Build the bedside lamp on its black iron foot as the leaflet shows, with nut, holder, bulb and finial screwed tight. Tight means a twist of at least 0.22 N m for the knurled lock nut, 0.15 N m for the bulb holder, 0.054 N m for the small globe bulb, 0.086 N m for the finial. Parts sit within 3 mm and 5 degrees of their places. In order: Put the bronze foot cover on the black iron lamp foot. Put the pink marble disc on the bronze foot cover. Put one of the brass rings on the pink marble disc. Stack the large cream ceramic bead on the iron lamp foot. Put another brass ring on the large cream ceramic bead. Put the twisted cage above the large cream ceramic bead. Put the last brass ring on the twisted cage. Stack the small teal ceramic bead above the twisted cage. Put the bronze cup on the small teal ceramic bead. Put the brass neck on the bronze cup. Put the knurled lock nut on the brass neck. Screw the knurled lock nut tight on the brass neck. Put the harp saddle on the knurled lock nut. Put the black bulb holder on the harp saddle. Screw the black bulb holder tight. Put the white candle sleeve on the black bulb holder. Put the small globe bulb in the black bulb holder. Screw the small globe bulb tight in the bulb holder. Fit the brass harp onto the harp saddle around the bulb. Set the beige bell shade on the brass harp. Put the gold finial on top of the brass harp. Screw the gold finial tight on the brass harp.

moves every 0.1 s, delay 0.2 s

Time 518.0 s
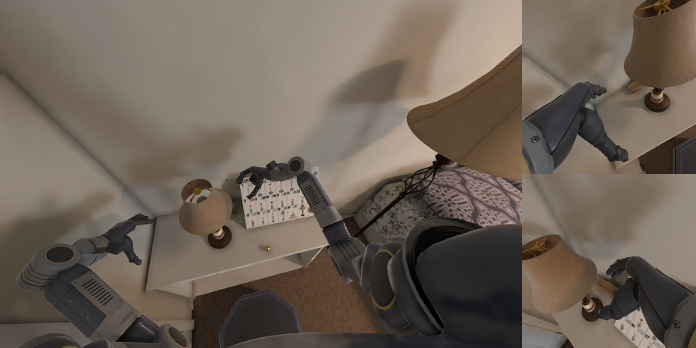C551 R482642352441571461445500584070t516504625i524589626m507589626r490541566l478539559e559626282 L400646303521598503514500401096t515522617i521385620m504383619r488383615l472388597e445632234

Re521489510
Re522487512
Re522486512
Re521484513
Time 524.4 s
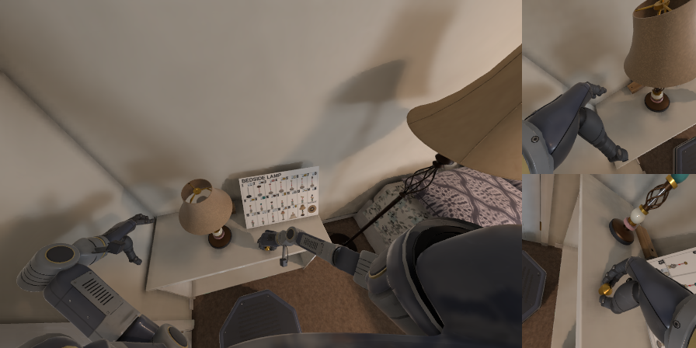C551 R505726320500600500404500529022t515527625i524564626m506565625r490541566l479539560e572625273 L400646303521598503514500401096t515522617i521385620m504383619r488383615l472387596e444632234

R500481500t500506499i500496499m500496499r500500497e516491506
R499471499500499500500t500508498i499496499m500495498l501501497e523487509
R495462496500497500500r500500497
R488455493500495500500t501510498i499495499m499494498r500500497l500500498
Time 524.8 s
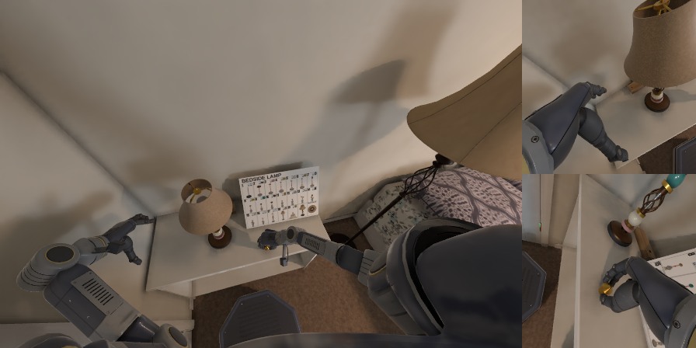C551 R505722321500600500404500529020t515530625i524565625m507564626r490541563l479539557e576624274 L400646303521598503514500401096t515522617i521385620m504383619r488383615l472387596e445632234

R483452492499493500500t501511497l500500498
R481451491499491500500t501512497m499493498r500501497l500500498
R480451491500491500500l500501498
R480451492500491500500i499494498
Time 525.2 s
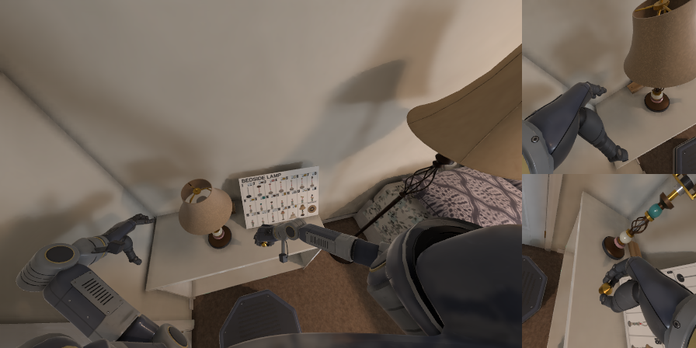C551 R500703318500600500402500522019t515530625i524565625m506564625r490540559l479540554e585618278 L400646303521598503514500401096t515522617i521385620m504383619r488383615l472387596e444632234

R480451491499491500500r499501498l500501499
R480451491500491500500
R480451491500491501500
R480451491499491501500
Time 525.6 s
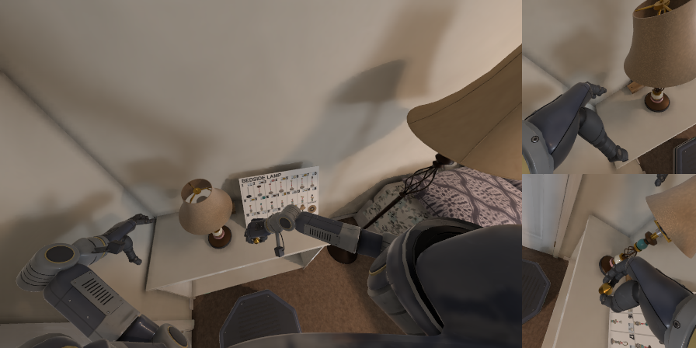C551 R493684315500600500401500510019t515530625i523565625m506563625r491541557l479541552e586614283 L400646303521598503514500401096t515522617i521385620m504383619r488383615l472387596e444632235

R480451491500491500500
R479451491500491500500
R480451491500491500500t500512497r500501500l500501499
R480451491500491500500
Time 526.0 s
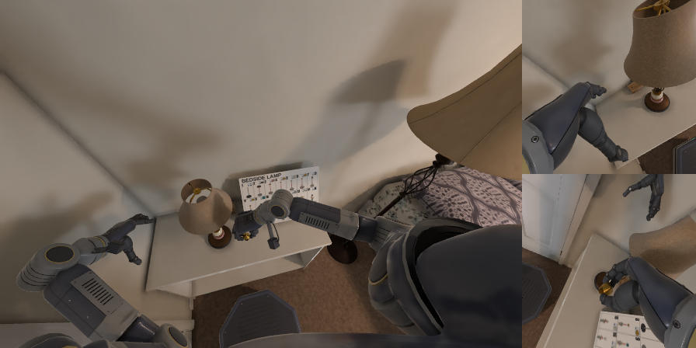C551 R483659311500600500400500494019t515530625i523564625m506563625r490542556l478541552e582611293 L400646303521598503514500401096t515522617i521385620m504383619r488383615l472387596e444632234

R480451491500491500500e477478536
R480451491500491500500e474475535
R479452493500490500500e471474532
R478453494499489500500e468472530
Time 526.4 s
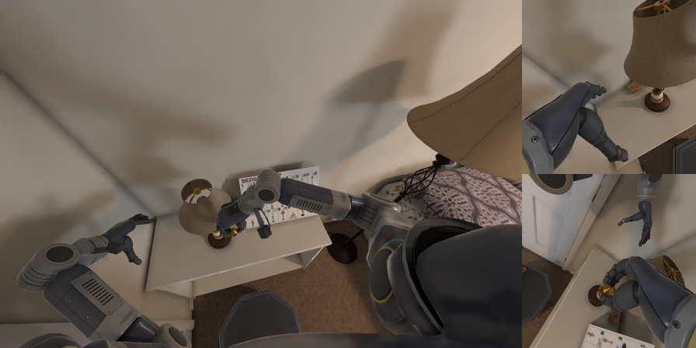C551 R474638308500600500402500480019t515530625i523564625m506563625r490543556l478542551e573604308 L400646303521598503514500401096t515522617i521385620m504383619r488383615l472387596e445632234

R476453497499488500500e465471527
R474454500500487500500e462468524
R472458506500485500500e461468519
R471465513500483501500
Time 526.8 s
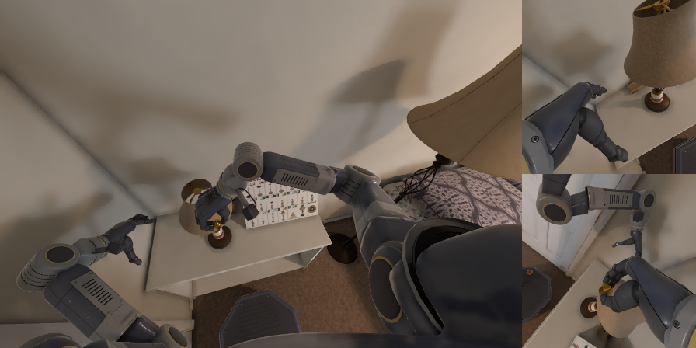C551 R465619306501600500406500467019t515530625i523564625m506563625r490543556l478542551e559591321 L400646303521598503514500401096t515522617i521385620m504383619r488383615l472387596e445632234

R471477520500482501500i500496499
R473490527500482500500
R476504533500482500500
R479516538500483501500
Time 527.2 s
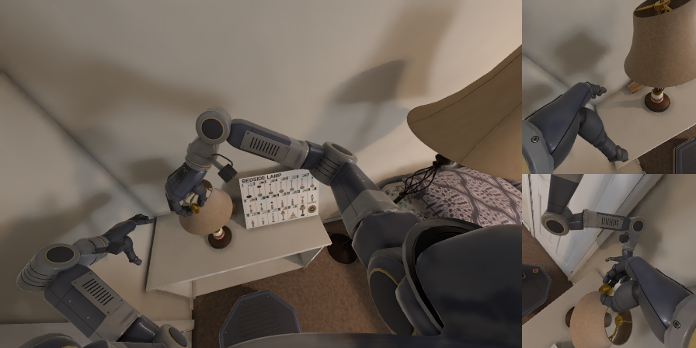C551 R452603310500600500417500445019t515530625i523564625m506563625r490543556l478542551e541579328 L400646303521598503514500401096t515522617i521384620m504383619r488383615l472387596e445632234

R484520536500487501500
R490519528501491500500
R495513517501494500500
R499506507
